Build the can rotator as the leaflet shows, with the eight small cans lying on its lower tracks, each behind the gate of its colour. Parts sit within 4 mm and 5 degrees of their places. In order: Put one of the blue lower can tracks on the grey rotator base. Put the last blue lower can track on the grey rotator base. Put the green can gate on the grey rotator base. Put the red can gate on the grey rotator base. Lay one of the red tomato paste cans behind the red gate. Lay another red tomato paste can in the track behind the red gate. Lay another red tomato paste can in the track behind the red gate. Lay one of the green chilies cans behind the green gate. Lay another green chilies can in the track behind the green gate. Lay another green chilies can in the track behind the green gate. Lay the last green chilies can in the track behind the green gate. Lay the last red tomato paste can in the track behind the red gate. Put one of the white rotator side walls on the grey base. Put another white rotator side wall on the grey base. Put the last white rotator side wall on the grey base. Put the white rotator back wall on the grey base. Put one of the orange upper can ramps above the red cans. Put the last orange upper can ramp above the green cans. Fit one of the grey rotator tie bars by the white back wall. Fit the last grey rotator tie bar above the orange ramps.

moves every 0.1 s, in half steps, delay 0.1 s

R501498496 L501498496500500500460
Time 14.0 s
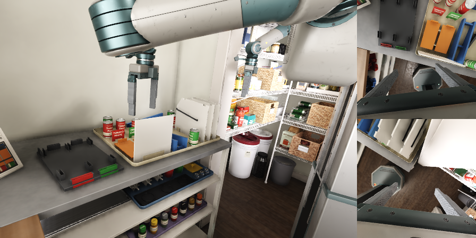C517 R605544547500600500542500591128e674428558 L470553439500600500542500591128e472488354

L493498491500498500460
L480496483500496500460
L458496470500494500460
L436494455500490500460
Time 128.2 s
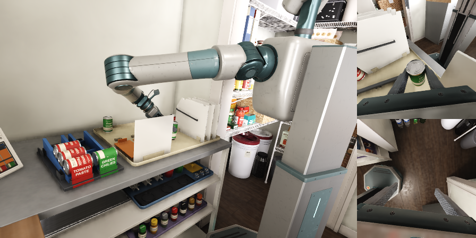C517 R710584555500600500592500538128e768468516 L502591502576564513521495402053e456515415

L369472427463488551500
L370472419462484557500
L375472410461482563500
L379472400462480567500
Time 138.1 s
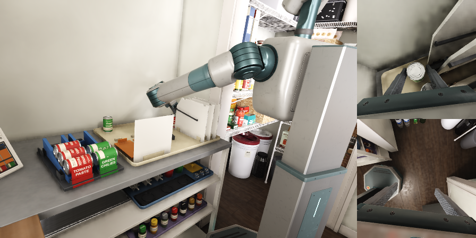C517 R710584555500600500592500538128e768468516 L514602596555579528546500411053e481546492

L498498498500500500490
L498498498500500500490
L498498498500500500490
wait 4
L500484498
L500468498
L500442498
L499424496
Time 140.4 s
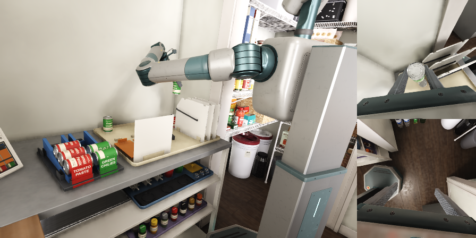C517 R710584555500600499592500538128e768468516 L505543586554579528546500411053e467519487

L404494404
L403524402498500500500
L402546404493498505500
L406562406486498512500
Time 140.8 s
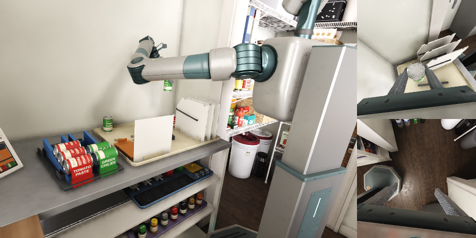C517 R710584555500600500592500538128e768468516 L487541569554579528546500411053e459518469

L406572408481496522500
L408580410476496527500
L408584410472494530500
L407586412469492534500
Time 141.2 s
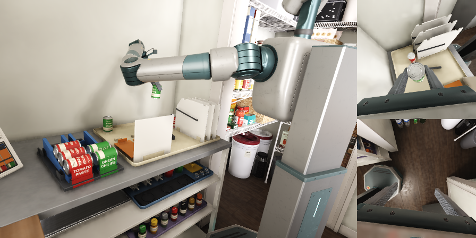C517 R710584555500600500592500538128e768468516 L473551556546586522548496412053e457517461

L403586412466490538500
L403584412466490542500
L402582407466490544500
L404578406465490546500
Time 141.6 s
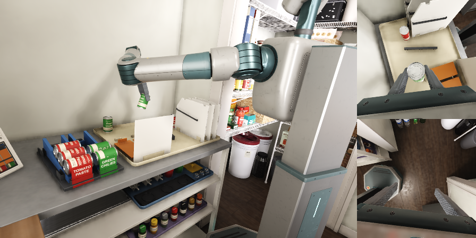C517 R710584555500600500592500538128e768468516 L455568540523597504555490417053e455517454

L408568396465488548500
L413556385465488550500
L425542372466488552500
L432532363468490552500
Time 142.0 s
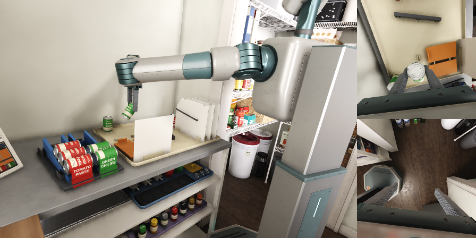C517 R710584555500600500592500538128e768468516 L441579525500599487562490422053e455517449

L443524359471490550500
L447520357471490548500
L452518356473490549500
L455516356475492547500
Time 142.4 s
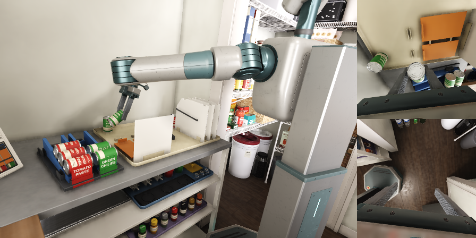C517 R710584555500600500592500538128e768468516 L429585499469589467569497428053e454516434

L457514357477492545500
L459514357480494542500
L463516360483494538500
L466516366485496534500
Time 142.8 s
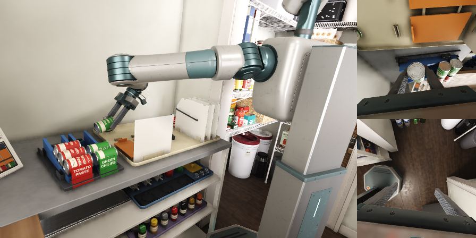C517 R710584555500600500592500538128e768468516 L421588475449574455571507430053e454514421

L473514387488496527500
L480514412491498519500
L488514444
L494514469
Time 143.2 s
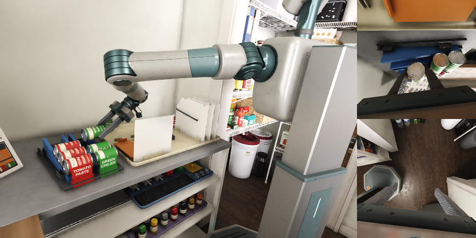C517 R710584555500600500592500538128e768468516 L417591458440563450571513431053e455512414

L498508486
hold
hold
L502498498500500502500
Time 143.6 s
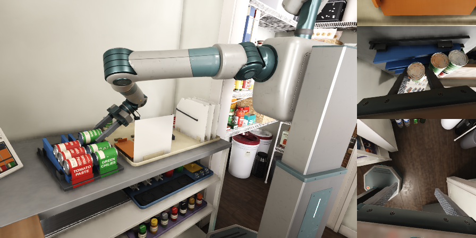C517 R710584555500600500592500538128e768468516 L416593454439561450571514431053e456511413

hold
hold
hold
L502504500498498500500
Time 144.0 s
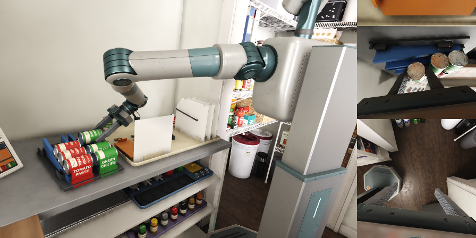C517 R710584555500600500592500538128e768468516 L416593454439561450571514431053e456512413

L504512501
L504520501
L504522501
L502520500
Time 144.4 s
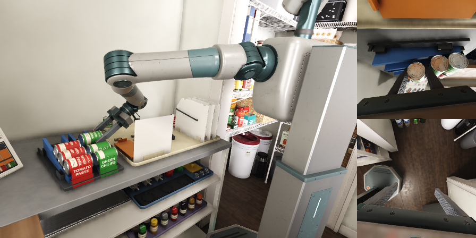C517 R710584555500600500592500538128e768468516 L416596454439561449572513431053e456513414

L502516500
L500510498
hold
hold
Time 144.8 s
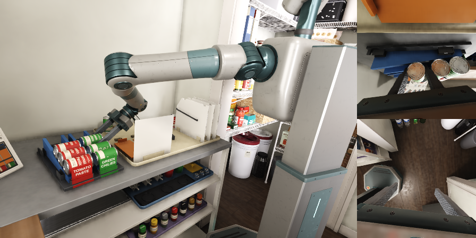C517 R710584555500600500592500538128e768468516 L416598454439561449572514431053e456515415

hold
L500500498500500500510
L500500498500500500508
L500498498
L500484498
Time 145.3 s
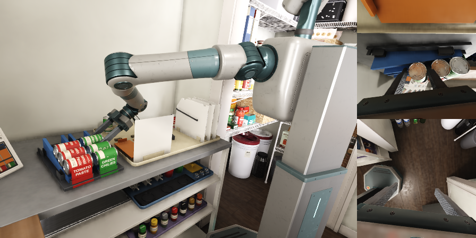C517 R710584555500600500592500538128e768468516 L416599454439561449572514431061e456515415

L502470498
L502452498
L502444500
L497446506500502500500
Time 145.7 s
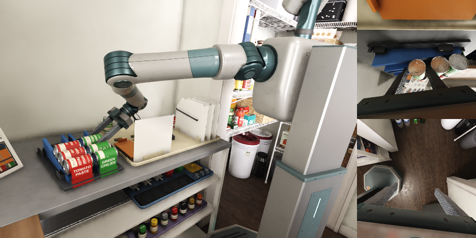C517 R710584555500600500592500538128e768468516 L416595454439561449571514431061e456513414

L494454517500504498500
L482460540499510496500
L472462567499518494505
L462464598499528490500e492504539
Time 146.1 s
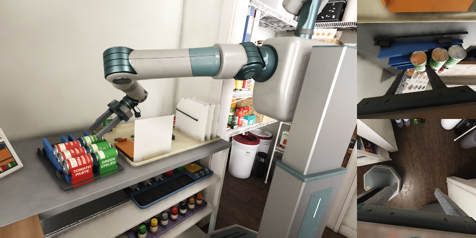C517 R710584555500600500592500538128e768468516 L415587457439562450570513430061e455510413

L459466619500536488500
L463470632498542488500
L470476639498548488500
L480488645497552490500
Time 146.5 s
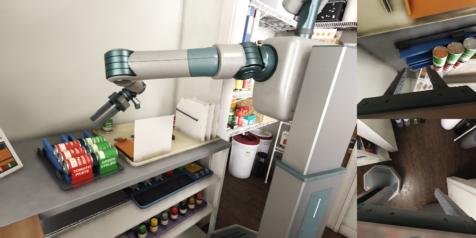C517 R710584555500600500592500538128e768468516 L408581478434566463554507416066e454512423

L488498646497554490500
L496510647497554492500
L496516645497554494500e499516563
L492522644497550495500
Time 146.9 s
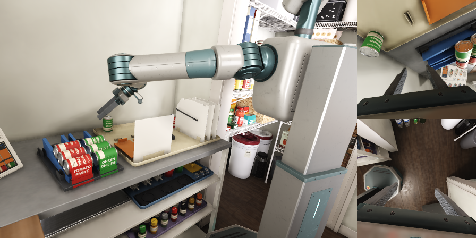C517 R710584555500600500592500538128e768468516 L406580500431569480530503405066e454515430

L486526641498548498500
L483530633498540500500
L484532617500532500500
L486530587500520500500
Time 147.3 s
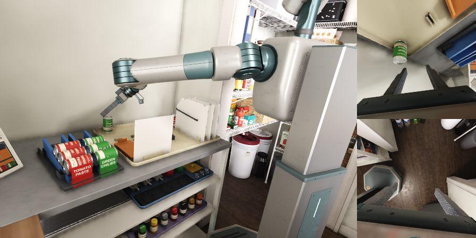C517 R710584555500600500592500538128e768468516 L403586527429571499501500400066e455520446

L490526555
L496516528
L499508508
hold
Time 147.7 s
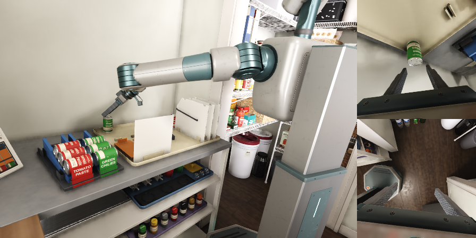C517 R710584555500600500592500538128e768468516 L402590536430571503495499400066e456523451

hold
hold
hold
L502508498
L505520497500502502500
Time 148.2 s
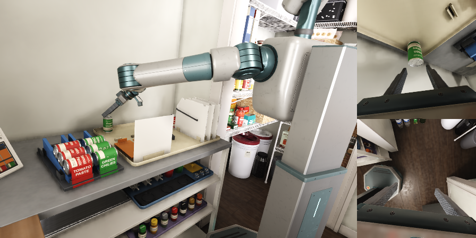C517 R710584555500600500592500538128e768468516 L402590537429571504494500400066e456523451

L507536495
L505548495
L503554496
L500554498
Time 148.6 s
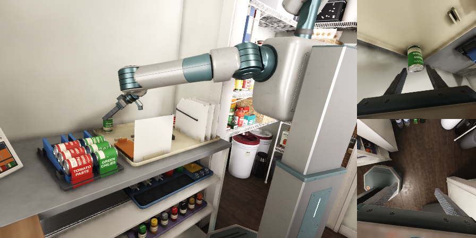C517 R710584555500600500592500538128e768468516 L402598536429570504494499400066e457526452

L502544498
L502534498
hold
L500508498
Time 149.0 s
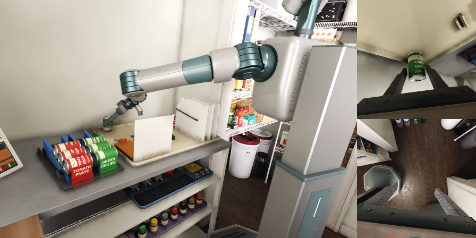C517 R710584555500600500592500538128e768468516 L402604536429570504494499400066e458529453

hold
L500498498502500500460
L500498498502500500460
L500498498500500500460
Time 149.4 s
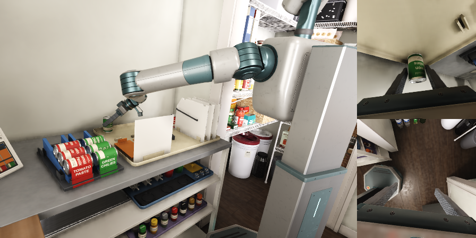C517 R710584555500600500592500538128e768468516 L402605536429570505493500400053e458530453

L500498498500500500490
L500498498500500500490
L500498498500500500490
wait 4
L500484498
L500466498e494480499
L501444496496504499500
L501426492488508500500
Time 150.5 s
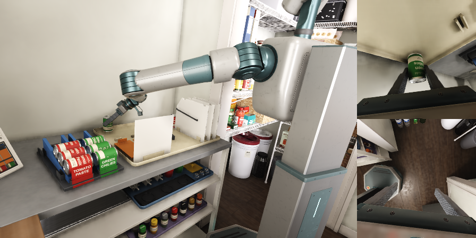C517 R710584555500600500592500538128e768468516 L402603536429570504493500400053e458529453

L501406478470520500500
L500390458452532497500
L500392429436542495500
L501406407428548494500
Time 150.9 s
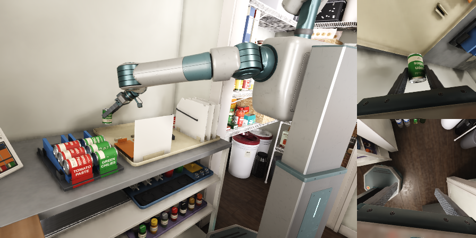C517 R710584555500600500592500538128e768468516 L402589533429571501484486402053e455521450

L501428393424552491500
L501442389423554489500
L503452389421554485500
L505456392422554483500
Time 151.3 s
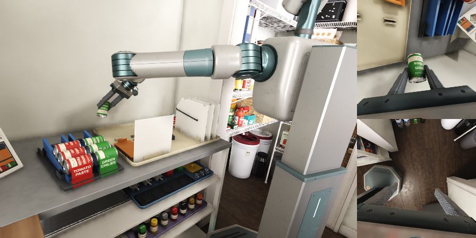C517 R710584555500600500592500538128e768468516 L402574515432572490453446430053e453510437

L507462394424554479500
L507470392424554477500
L507478390427554476500
L508490386427554474500
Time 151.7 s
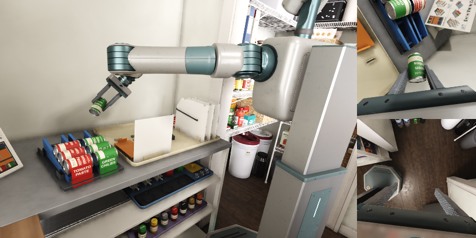C517 R710584555500600500592500538128e768468516 L403569500435573480433432471053e453506429

L508504384428554470500
L508520384428554468500
L506542386428554466500
L505560390430552464500
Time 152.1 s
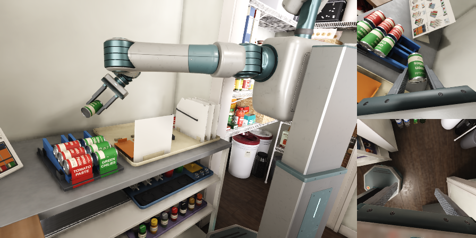C517 R710584555500600500592500538128e768468516 L404570478439573468421446528053e454503416

L505582408438548465500
L506592430448540468500
L504584456463528477500
L503564478476518485500
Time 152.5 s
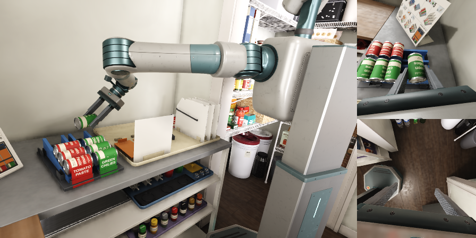C517 R710584555500600500592500538128e768468516 L404584463443571459426478563053e455505414

L503536492
L503516496
L502502498
Le497492504
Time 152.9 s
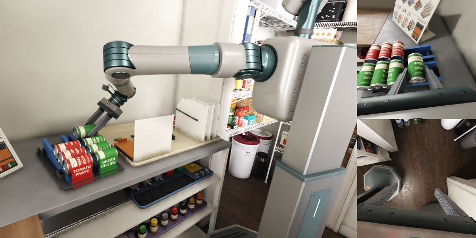C517 R709584555500600500592500538128e768468516 L405591462444571456429486569053e454506415

hold
hold
hold
hold
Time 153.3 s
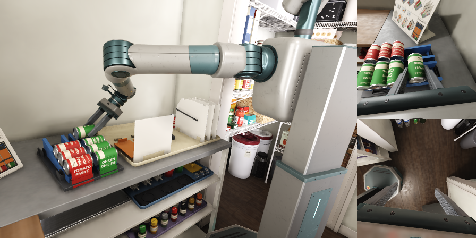C517 R710584555500600500592500538128e768468516 L405591462444571457429486569053e454505416

hold
L499504496
L497510494498502502500
L497518494
L499522496
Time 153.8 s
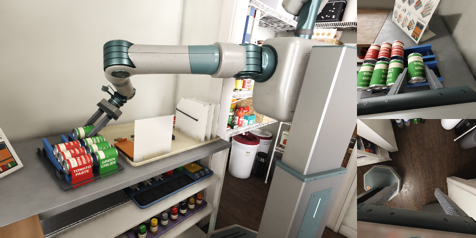C517 R710584555500600500592500538128e768468516 L404592461444570456429486569053e454506416

L500522498
L502516498
L502508500
L502504500
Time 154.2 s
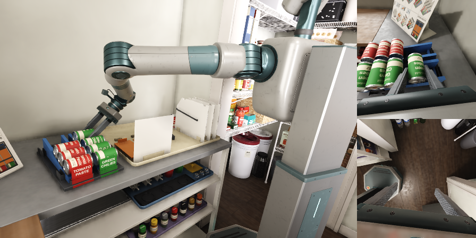C517 R710584555500600500592500538128e768468516 L404596461443570456429486569053e454507417

hold
L502504500500500500500
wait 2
L504504503
hold
L505504505
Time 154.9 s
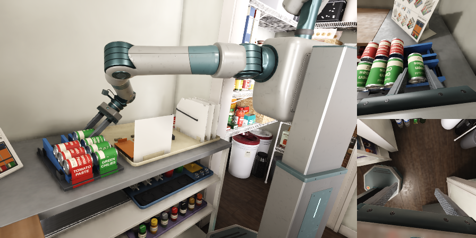C517 R710584555500600500592500538128e768468516 L404596461443570456429486569053e454507417

L504504503500500500510
L504504503500500500508
L500500498
L500486498
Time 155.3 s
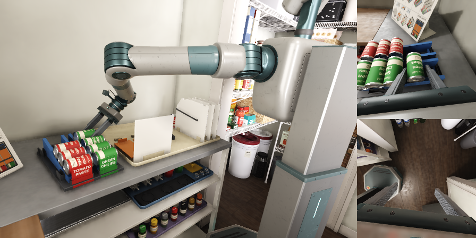C517 R710584555500600500592500538128e768468516 L404596462444570456429486569061e454507418

L500470498
L502454498
L502446498
L504452501500500498500
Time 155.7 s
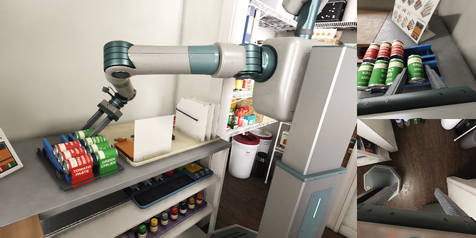C517 R710584555500600500592500538128e768468516 L404592462443570456429486569061e454506417

L507460507
L521474525499502494500
L536480543498504488500
L555484568497506479500
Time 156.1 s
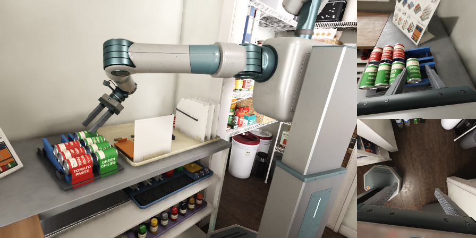C517 R710584555500600500592500538128e768468516 L406585464445571457429488570061e454504415

L571484587498506471505
L583486600499508465500
L590488608500510460500
L594490610500512454500
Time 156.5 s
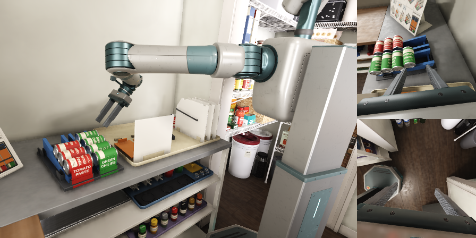C517 R710584555500600500592500538128e768468516 L418583478455579458431500573066e453505424

L593490612501514450500
L593492612503516448500
L593492612506518446500e504502589
L595492612508520445500e506500588
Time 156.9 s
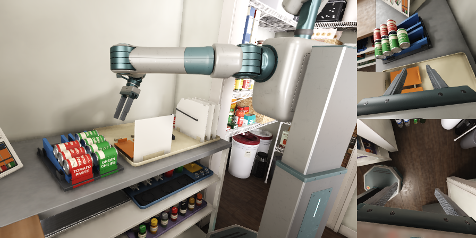C517 R710584555500600500592500538128e768468516 L433582498476589461440518578066e452506438

L595492612512520445500
L597496613514520445500
L597496613518520444500
L597500613520522444500
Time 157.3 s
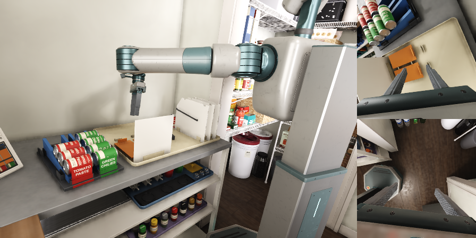C517 R710584555500600500592500538128e768468516 L452581519505595469461531587066e454508456

L595502612522522445500
L597504615523522449500
L597506613525520451500
L597508613527518453500
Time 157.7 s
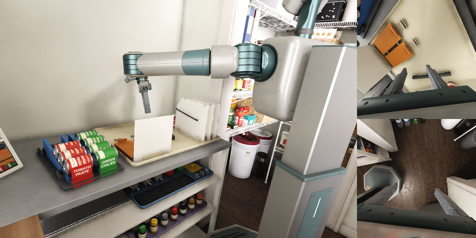C517 R710584555500600500592500538128e768468516 L468582539532592478482529594066e458513469

L596510610528516456500
L596512608530516458500
L594512608530514462500
L594514608527512465500
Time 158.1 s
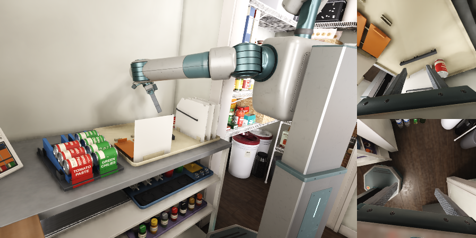C517 R710584555500600500592500538128e768468516 L482584555550585487496517598066e463518479

L592516608525510469500
L585518599522508475500
L575518587519506480500
L556518562
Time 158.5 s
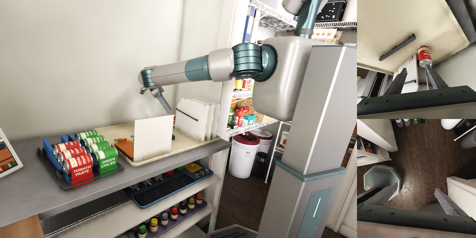C517 R710584555500600500592500538128e768468516 L497586573564576494504504600066e472525493

L537516541
L517510521
L507504507
hold
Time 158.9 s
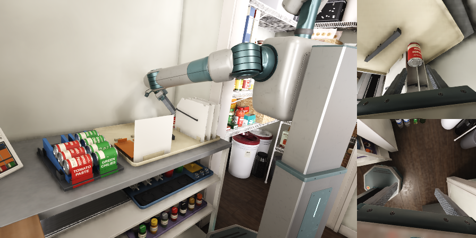C517 R710584555500600500592500538128e768468516 L504589581567574497505500600066e479528501

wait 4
L499498496
hold
hold
hold
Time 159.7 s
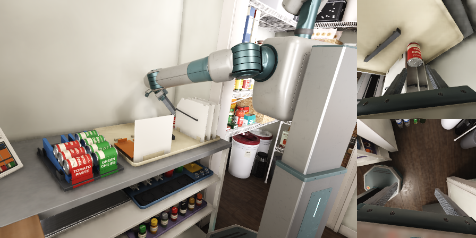C517 R710584555500600500592500538128e768468516 L504589581567575497505500600066e479528500

L497510495502504500500
L495522495502508498500
L495540493500510498500
L497550495
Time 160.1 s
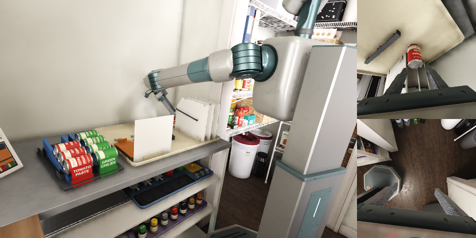C517 R710584555500600500592500538128e768468516 L503592580567574495508499600066e481529503

L499554496500504500500
L499550496
L501542496
L501530496
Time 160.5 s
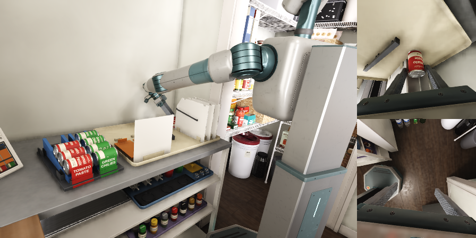C517 R710584555500600500592500538128e768468516 L503601580567574494510500600066e485532506

L500518498
hold
hold
L501498496500500500460
